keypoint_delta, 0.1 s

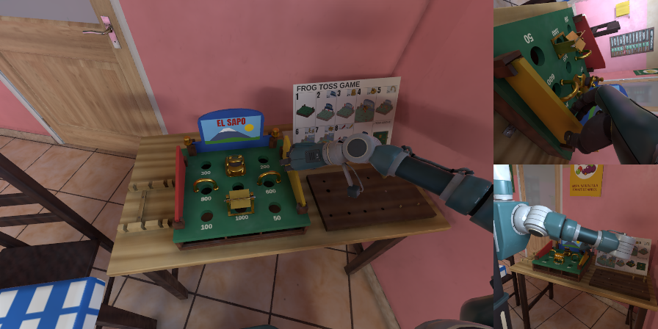R 149 538 449, -12 80 58, -99 -4 -14, 24, tips 15 27 125, 24 66 126, 6 66 125, -10 41 64, -22 39 58. Base. Head -8 50. Camera 672, 0 77 64, 100 0 0

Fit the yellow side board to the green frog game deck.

R502475488514500502486499498t500491500i500509500m500509500r500500501l501500501 B500500500
